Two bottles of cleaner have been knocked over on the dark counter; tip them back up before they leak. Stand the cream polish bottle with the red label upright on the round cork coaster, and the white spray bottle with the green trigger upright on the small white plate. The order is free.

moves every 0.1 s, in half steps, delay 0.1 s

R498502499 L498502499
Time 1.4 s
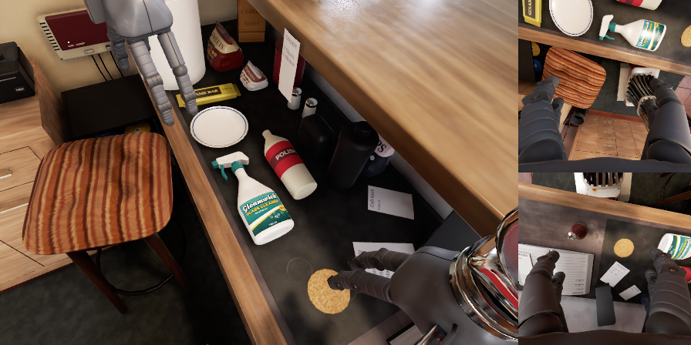C554 R543586260500600500439500580126t518426647i518574647m482574647r482426647e573561191 L467569338500600500560500420126t518574647i518426647m482426647r482574647e388515315

R501502491 L504508498498496499500t500496500i500504500m500504500r500496500
R506500477500498500500 L511518498497488500500t500493500i500508500m500508500r500492500
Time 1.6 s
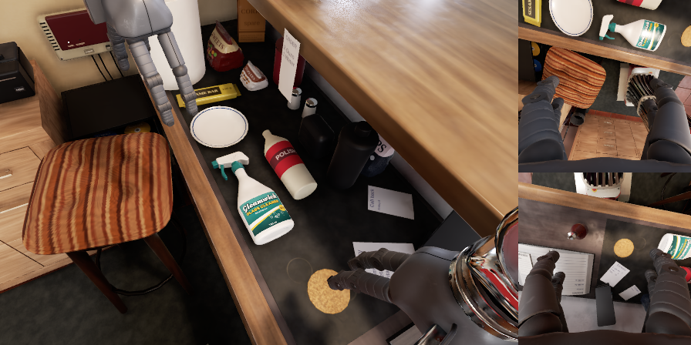C554 R543586260500600500439500580126t518426647i518574647m482574647r482426647e573561191 L467569338500600500561500420126t518574647i518426647m482426647r482574647e388515315

R501498478501494498500e518456471 L514520498496484502500t500490500i500510500m500510500r500490500
R490500486500494497500e520388458 L511516498496488502500t500495501i500501501m500501501r500499501
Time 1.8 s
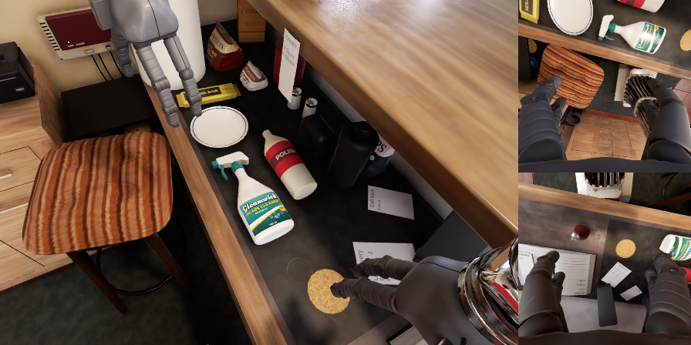C554 R544586257500600500438500579126t518426647i518574647m482574647r482426647e574562190 L469571338500600498565499424121t518569647i518432647m482432647r482568647e390515315

R496502485498500499500e512344445 L507512497497492500500t500490502i500515503m500515503r500485503
R508500479500506503500e502368445 L504510498498494499500t500503500i500501500m500501500r500499500
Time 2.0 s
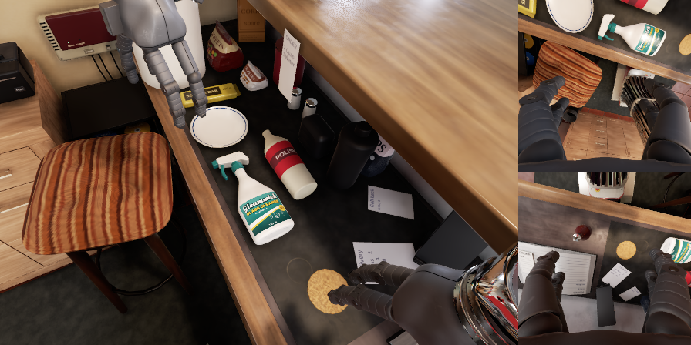C554 R543586256501600500437501578126t518426647i518574647m482574647r482426647e576551186 L470572338499600497568498427115t518565647i518433647m482433647r482567647e392514316

R511500478e502434460 L507510497498494499500t500501499
R506502485500502503500e501472478 L508512499497492500500t500501499i500498498m500498498r500502498
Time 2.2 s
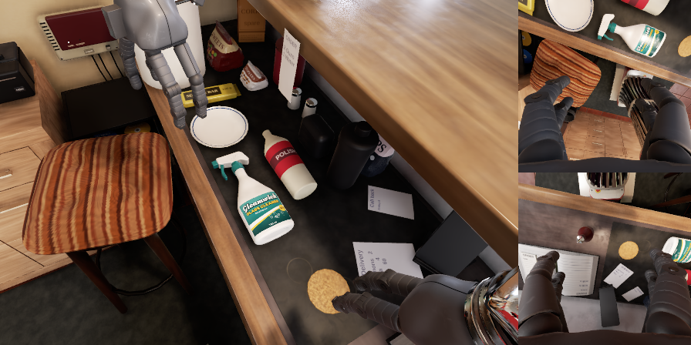C554 R544586253500600500439500579126t518426647i518574647m482574647r482426647e577536180 L470573337499600496569498428107t518563648i518440649m482440649r482560649e392513316

R502502487 L507514500497492500500t500497499
R502500487 L506512499498494499500t500488502i500517502m500517502r500483502
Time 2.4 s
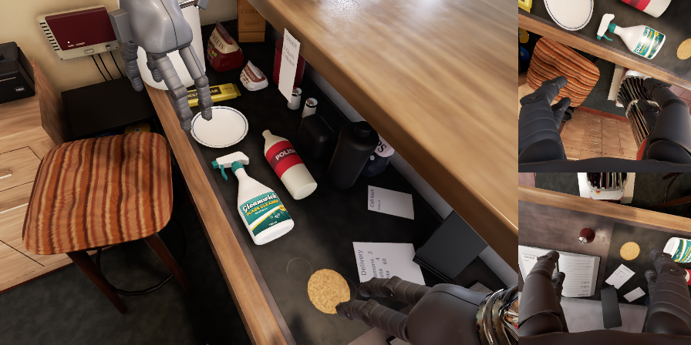C554 R545586252500600500439500579126t518426647i518574647m482574647r482426647e577533177 L472575337499600495572497430110t518564647i518438647m482438647r482562647e393513316

R500500486 L507510497498494499500t500474500i500538499m500538499r500462499
R500502483 L510516497497490500500t500496500i500504500m500504500r500496500
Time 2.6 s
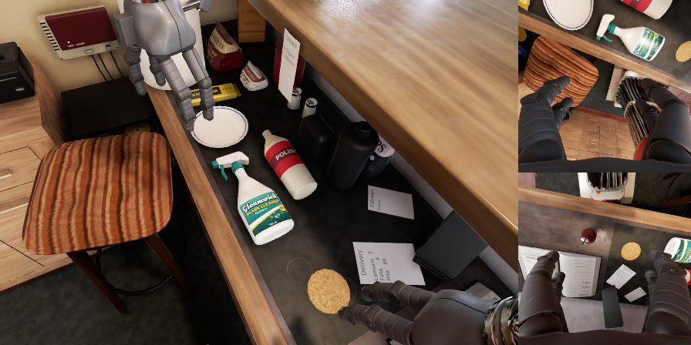C554 R545586251500600500439500579126t518426647i518574647m482574647r482426647e577532176 L472576337499600494573497432096t518557648i518445648m482445648r482555648e394514316

R504502473 L524532497493480503500t500509498i500487498m500487498r500513498
R507502463 L535546496490470503500
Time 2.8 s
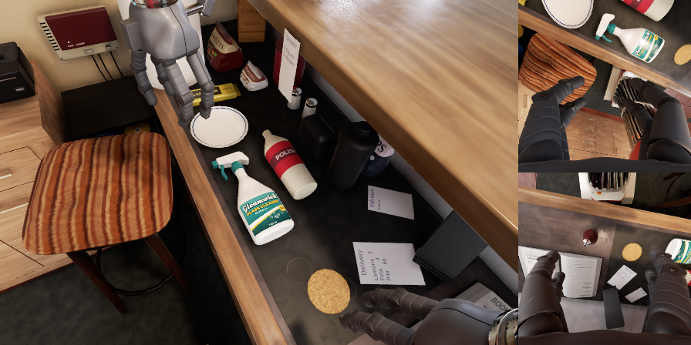C554 R545586249500600500439500579126t518426647i518574647m482574647r482426647e578532174 L474578337499600493576496435074t518548648i518459649m482459649r482541649e395513317

R506502465 L542556493490466503500
R503502475 L542558496490466500500
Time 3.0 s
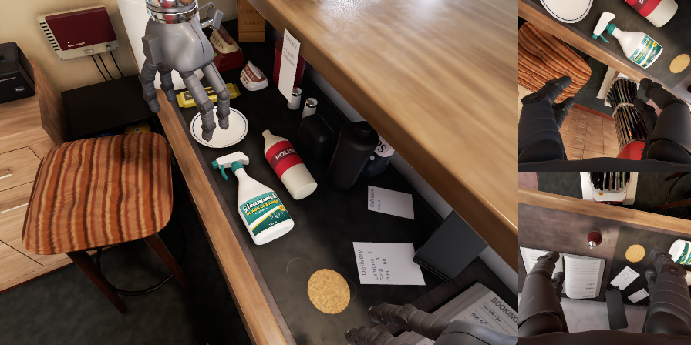C554 R546586245500600500439500579126t518426647i518574647m482574647r482426647e579533170 L478583337499599489584495445102t518560647i518442647m482442647r482558647e400512318

R501500488 L542560496490466500500
L542560496490466500500
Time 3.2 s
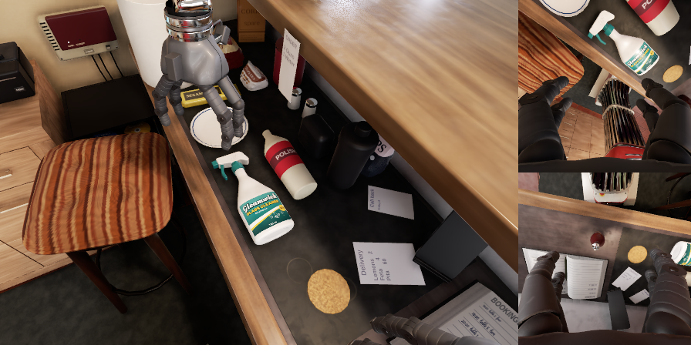C554 R547586243500600500439500579126t518426647i518574647m482574647r482426647e580533168 L483589336500599485590493457106t518561647i518440647m482440647r482560647e406512319

L541558495489466502500
R498502499 L539558493489466502500
